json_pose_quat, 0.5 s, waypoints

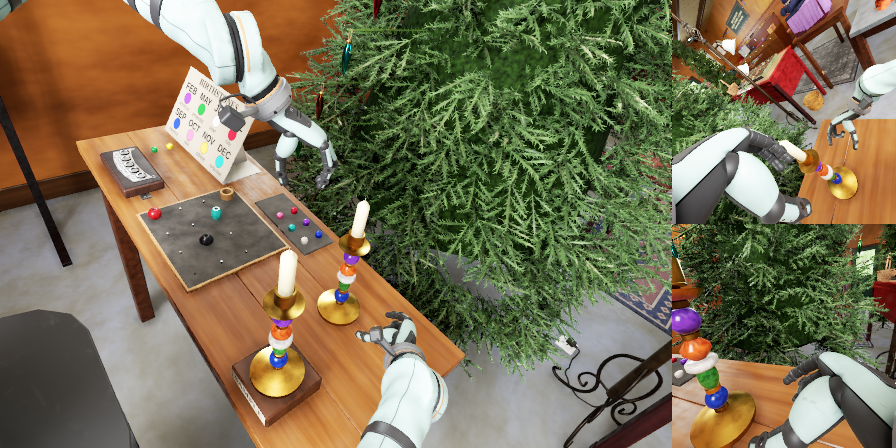R 576 -99 64, 0 79 -61, 100 -1 0, 45, tips 13 0 104, 13 78 105, 5 37 62. L 481 51 334, 1 -1 -100, -86 51 -2, 41, tips 12 -13 105, 20 -66 106, 6 -66 105. Base. Camera 172 -323 662, 56 52 -64, 76 -63 15
{"right": {"position": [0.576, -0.099, 0.064], "rotation": [0.311, -0.637, -0.633, -0.312], "gripper": 0.045, "thumb": [0.013, 0.000, 0.104], "index": [0.013, 0.078, 0.105], "middle": [0.005, 0.037, 0.062]}, "left": {"position": [0.481, 0.051, 0.334], "rotation": [0.005, -0.495, 0.869, -0.006], "gripper": 0.041, "thumb": [0.012, -0.013, 0.105], "index": [0.020, -0.066, 0.106], "middle": [0.006, -0.066, 0.105]}, "base": [0.000, 0.000, 0.000]}

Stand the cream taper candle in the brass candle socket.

{"done": true}
